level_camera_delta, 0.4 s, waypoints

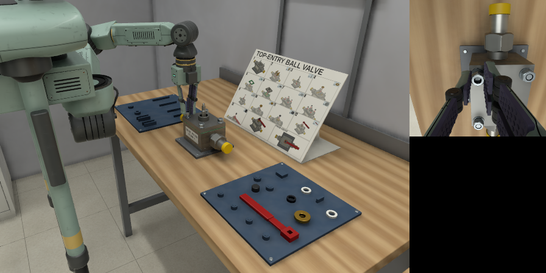R -60 415 1016, 0 100 0, 86 0 51, 16. Base. Camera 534, 0 46 89, 100 0 0

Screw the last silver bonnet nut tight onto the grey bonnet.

R501501500500561500497 B500500500
